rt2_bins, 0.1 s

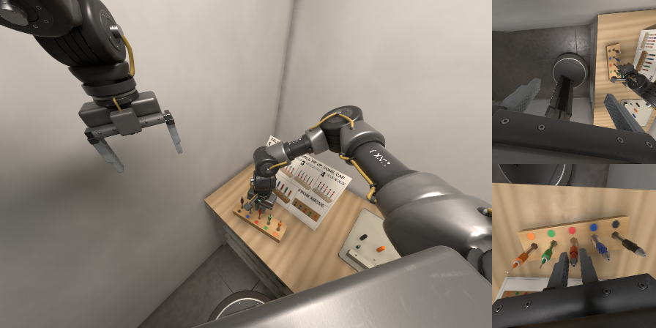R 462 -169 124, 0 0 -100, 68 73 0, 19. L 430 119 543, -8 -2 -100, 25 -97 0, 110. Base. Camera 128 -20 787, 67 -17 -72, -24 -97 0

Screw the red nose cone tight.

0 128 128 128 128 128 170 210 128 128 128 128 128 128 0 128 128 128
